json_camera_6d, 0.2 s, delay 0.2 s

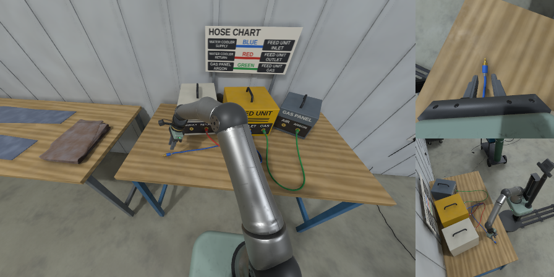R -210 40 799, -39 75 53, -39 -65 65, 30. Camera 1516, 0 -70 -71
{"arm": {"position": [-0.210, 0.040, 0.799], "rotation": [-0.836, -0.046, -0.547, -0.389, -0.654, 0.649], "gripper": 0.030}}

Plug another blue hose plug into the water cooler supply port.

{"arm": {"position": [-0.225, 0.069, 0.820], "rotation": [-0.859, -0.090, -0.504, -0.321, -0.672, 0.668], "gripper": 0.030}}
